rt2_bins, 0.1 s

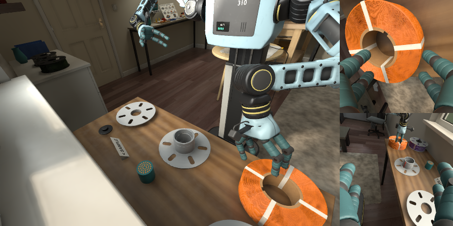R 332 -308 301, 24 93 -29, 96 -17 23, 112, tips 19 -66 131, 19 66 131, -19 66 131, -19 -66 131. L 514 311 104, 9 37 -93, -24 -89 -38, 71, tips 19 44 131, 19 -44 131, -19 -43 131, -19 43 131. Camera 847 344 478, -52 -61 -60, -71 70 -9

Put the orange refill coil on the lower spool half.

0 128 128 128 128 128 128 0 128 128 128 128 128 128 128 128 128 128 128 128 128 128 125 128 128 128 92 128 128 128 128 128 128 128 128 128 128 128 128
